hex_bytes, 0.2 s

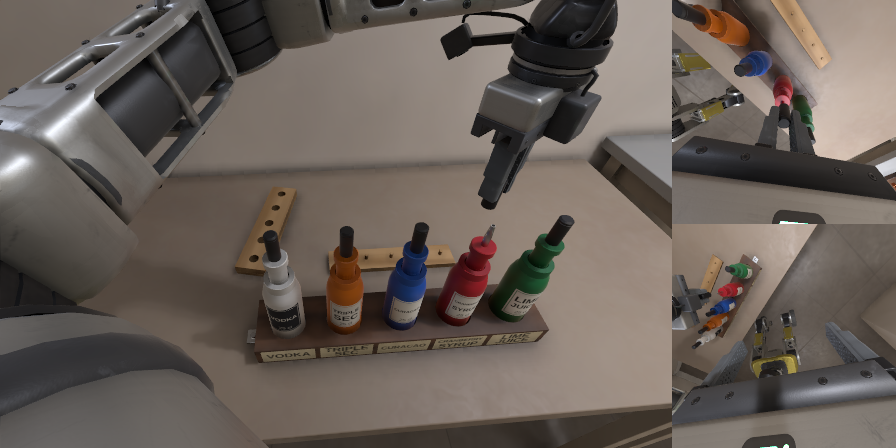R 323 -1 93, 0 100 0, 81 0 -59, 110. L 182 228 291, 0 100 0, 77 0 64, 16. Base. Head 36 45. Camera 1301, 0 71 71, 100 0 0

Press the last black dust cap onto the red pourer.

80080080080080080000076780284B800800800FFF800800800800800
